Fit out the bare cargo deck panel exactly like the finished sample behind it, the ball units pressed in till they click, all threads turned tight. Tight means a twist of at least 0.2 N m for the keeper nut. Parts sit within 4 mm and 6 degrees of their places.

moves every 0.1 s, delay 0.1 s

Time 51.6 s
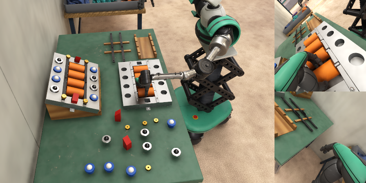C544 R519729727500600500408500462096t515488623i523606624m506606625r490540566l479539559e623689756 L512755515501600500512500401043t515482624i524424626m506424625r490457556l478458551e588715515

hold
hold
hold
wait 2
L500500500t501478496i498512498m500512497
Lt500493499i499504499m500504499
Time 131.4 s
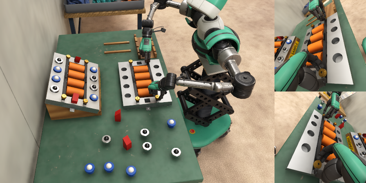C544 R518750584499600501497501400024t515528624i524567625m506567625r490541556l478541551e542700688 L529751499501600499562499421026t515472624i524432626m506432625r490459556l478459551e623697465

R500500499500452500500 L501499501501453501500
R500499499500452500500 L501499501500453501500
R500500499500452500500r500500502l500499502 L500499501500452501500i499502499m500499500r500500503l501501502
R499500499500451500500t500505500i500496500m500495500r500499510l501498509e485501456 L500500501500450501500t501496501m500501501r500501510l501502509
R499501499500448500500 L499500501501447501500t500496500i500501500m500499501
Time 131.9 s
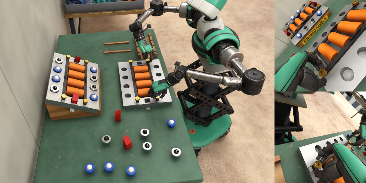C544 R518750584500600500572500431024t515528624i524567625m506567625r490541557l478541551e534706673 L529750500501600500600499493026t515473624i524432626m506432625r490459557l478459551e632694466

R500500499501449500500t500499500i500496500m500499500 L499500501501448501500t500495500i500500501
R500502499501457500500t500503499i499499500m500498499l500500501e494495461 L499500500500456501500t500498499i500501500m500501499l500500501
R500502500501478501500t500509497i499498499m500497498r500501498l500500498 L499500500t501494498i499504499m500504499r500500498l501500498
R500501501501516501500t500512497i499497499r500500497 L499501500499515499500t502490497i499506498m500506498r500500497
R500501502500545501500m500497499r500500497l501500497 L500501500499545499500t502489497r500500497l501499497e538489504
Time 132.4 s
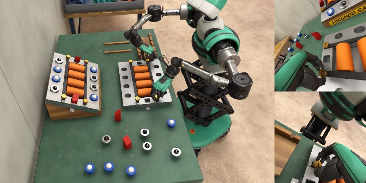C544 R517750583501600500600499497020t516530624i524565626m506564625r490540566l479539559e530704654 L529751500500600500578500562022t514470624i524433625m506433625r490460566l479461559e618699464

R501500502499553500500t501511497i499495499m500496499r500500497e510503549 L501500499499554500500t502489497r500500497
R501500501499550500500t502511497r500500497l501501497 L501500499500551500500t500490497r500500497l501500497
R500500501500548500500m500495498r500500497 L500500498501548500500i500505499m500504499r500500497l500500498
R501501501500547500500r500500497l500500498 L500500499501547500500i500506499r500500497l500500498
R501500501499547500500t503511497r500501497l500500498e517492537 L499500499500546500500r500499497l500500498
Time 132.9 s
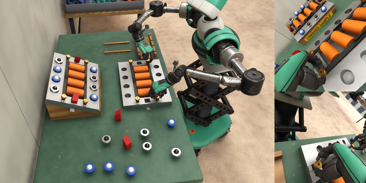C544 R517750584500600500567501426019t514531624i524565625m506565625r490540561l479540555e535706674 L529751500501600499599499486019t515468624i524433625m506434624r490460561l479461555e632695466

R501500501499547500500 L499500499500547500500
R501501501499548500500i499495498r500501498l500501498 L500500499500548500500r500499498l500499498
R501501501499549501500 L500500500500549500500
R501500501499549501500 L500500500500549500500
R502500500499548500500i499494499r499501499l500501499 L499500500500548500500t500491498r500499499l500499499
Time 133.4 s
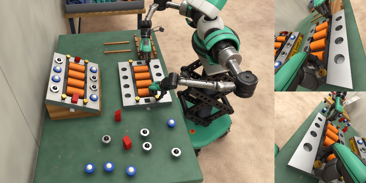C544 R518751584500600501491501400019t515531624i524565625m506565625r490541557l479541552e542701689 L529751499500600500557500418019t515468624i524434625m506434625r490459557l479460552e622698465

R501500500500549500500 L499500501500549500500
R501500500500551500500 L500500501499551500500e453509505
R501501499500554501500 L500500501499553500500i499504499r499499499
R501501499500558501500 L499500501499558500500
R501500499500559501500t501507498i499496499m500497499r500501499e476501449 L499500501499559499500t501493498i499503499m500503499
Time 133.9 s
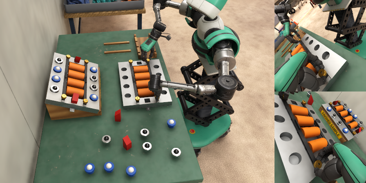C544 R518751584501600500418501443019t515531624i524565625m506565625r490542556l478542551e540698685 L528751499499600500474500404020t514469624i524435625m506434625r490458556l478459551e600703466

R501500499500550501500t500502500i500499500m500499500r500501500 L499500501499550499500t500498500i500501500m500501500r501500500
R501500500500536500500t500499500i500501500m500501500r500499500 L500500501499536500500t499500500i500499500m500499500
R501500500501520500500i500502500m500502500r500499500 L501500501499519500500t499501500i500499500m500498500e488498505
Rt501499500i500503500m500502500 L501500500499507500500t499501500i500498500m500497500
Rt501499500m500502500 L500499500
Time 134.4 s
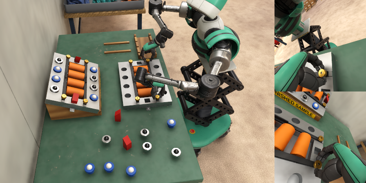C544 R518751584500600499401500514022t514529624i524567626m507566625r490542556l478542551e532700666 L528751500500600501415501447023t514471625i524433625m506434625r491458556l478459551e584705472

Lt500500499i500499500m500501500
R500500500500494500500m500499500 L500500500499494500500t500500499
R500499501500473499500t500498500i500499500m500499500r500499504l500499501e508495527 L501500500500473500500
R500499501500451499500m500500501l501498505 L501499499500450500500
R500498502500438500500m500501500e524497556 L502497499500438501500t500501500r500501501l500500501
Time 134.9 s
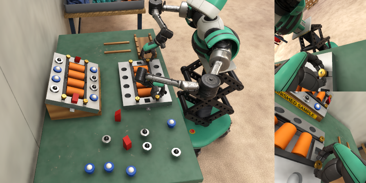C544 R518751584501600500400501501025t515528624i524568626m507567625r490541557l478541551e533699669 L528751500500600500423500436024t514471624i524432625m506433625r491458556l478459551e586705471

R500497502500437501500r500501504l500499503 L502497499500437501500
R500497501500442501500r500500504l500500502e521494536 L502498499501442501500
R499499500499447500500r500501503 L501499499501447501500
R499499500499450499500r500500502l500500502 L501499499501450501500
R499499500499451499500r500500502 L501500500501451501500
